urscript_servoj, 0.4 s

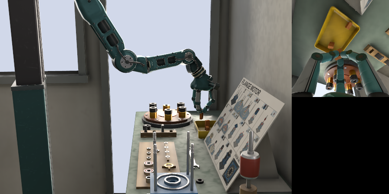R joints -2 23 75 -10 -60 -164, 576 0 100, -1 0 -100, -98 21 1, 6, tips 0 -13 151, 8 4 150, -11 6 151. Torso joints 777. Camera -9 -1375 505, 23 95 -23, 97 -24 -2
servoj([-0.0328, 0.4001, 1.3069, -0.1753, -1.0411, -2.8626])
rq_move(245)
set_thumb([0.000, -0.013, 0.151])
set_index([0.008, 0.004, 0.150])
set_middle([-0.011, 0.006, 0.151])
set_torso([0.777])

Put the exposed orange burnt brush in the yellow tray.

servoj([-0.0141, 0.4062, 1.2534, -0.1969, -0.9902, -2.8304])
rq_move(255)
set_thumb([0.000, -0.004, 0.146])
set_index([0.001, -0.001, 0.145])
set_middle([0.000, -0.003, 0.144])
